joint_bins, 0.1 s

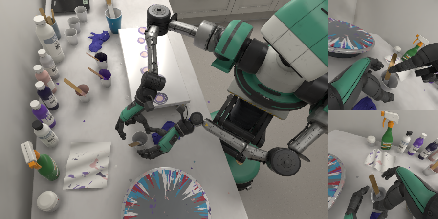R joints 88 87 -70 123 64 -72 100, 523 -340 120, 20 39 -90, 62 -76 -19, 76, tips 15 1 125, 24 92 126, 6 92 125, -10 40 66, -21 39 59. L joints 76 -8 -90 84 -4 -64 151, 509 -309 65, 30 -83 -46, -94 -34 1, 83, tips 15 2 124, 21 -96 125, 5 -96 125, -7 -97 122, -27 -94 107. Torso joints 148. Camera 803 -99 901, -47 -23 -85, -54 84 7

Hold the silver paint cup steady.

128 128 128 128 128 128 128 202 128 128 128 128 128 128 128 128 128 128 128 128 128 128 128 124 126 131 124 125 130 125 221 128 128 128 128 128 128 128 128 128 128 128 128 128 128 128 128
